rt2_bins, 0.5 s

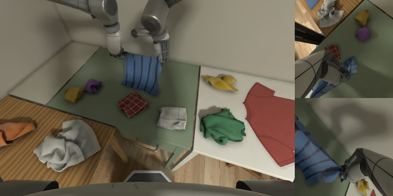R 659 -71 996, -24 -19 -95, 95 -24 -19, 0, tips 18 46 134, 26 54 136, 7 52 136, -11 51 131. L 717 129 998, 60 -30 -74, 73 -18 66, 0, tips 18 -46 134, 26 -53 135, 5 -51 135, -11 -52 132. Base. Head 0 53. Camera 131 1 1394, 59 0 -80, 0 -100 0

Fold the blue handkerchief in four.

0 171 115 90 122 105 129 255 128 128 128 128 128 128 128 128 128 128 128 128 171 114 90 128 128 128 255 128 128 128 128 128 128 128 128 128 128 128 128 128 128 128 128 128
